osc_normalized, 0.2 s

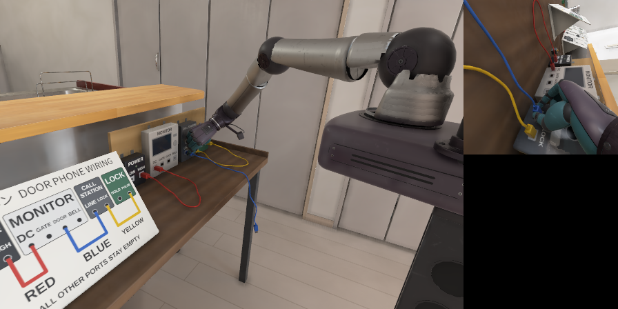R 737 -54 743, 59 17 -79, -28 96 0, 1, tips 17 36 124, 16 59 126, 7 45 63, -10 43 56, -22 42 51. Camera -34 601 1127, 60 -71 -36, -74 -67 7

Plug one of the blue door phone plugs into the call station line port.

[0.000, 0.000, 0.000, 0.000, 0.000, 0.000, 1.00, 0.000, 0.000, 0.000, 0.000, 0.000, 0.000, 0.000, 0.000, 0.000, 0.000, 0.000, 0.000, 0.000, 0.000, 0.000]
